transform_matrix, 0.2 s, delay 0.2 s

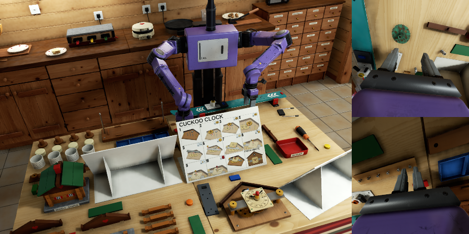R 605 -243 57, 0 0 -100, 5 -100 0, 18. L 527 138 140, 0 0 -100, 98 17 0, 61. Base. Camera 1932 -328 1078, -82 2 -57, 7 100 -6
right matrix: 0.999 0.049 0.003 0.605 0.049 -0.999 -0.001 -0.243 0.003 0.001 -1.000 0.057; gripper: 0.018
left matrix: -0.175 0.985 -0.001 0.527 0.985 0.175 0.002 0.138 0.002 -0.001 -1.000 0.140; gripper: 0.061
base: 0.000 0.000 0.000

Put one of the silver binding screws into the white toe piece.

right matrix: 0.999 0.049 -0.007 0.605 0.049 -0.999 0.002 -0.242 -0.007 -0.003 -1.000 0.032
left matrix: -0.175 0.985 -0.002 0.527 0.985 0.175 0.002 0.139 0.002 -0.001 -1.000 0.140
